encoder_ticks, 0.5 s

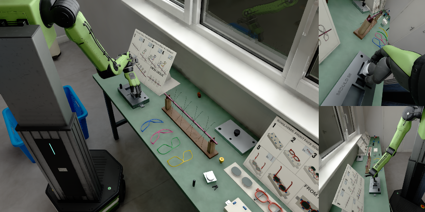R joints 3 19 68 -105 137, 283 -376 64, -8 10 -99, -83 -56 1, 48, tips 15 15 125, 24 78 125, 7 78 125, -10 43 56. Torso joints 871. Base. Camera -974 -593 1151, 72 4 -69, 2 -100 -3
2083,2265,2825,852,3604,48,15,15,125,24,78,125,7,78,125,-10,43,56,871,0,0,2048

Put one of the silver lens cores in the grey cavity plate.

2082,2267,2821,868,3596,33,17,42,119,22,64,123,6,65,121,-10,43,56,872,0,0,2048
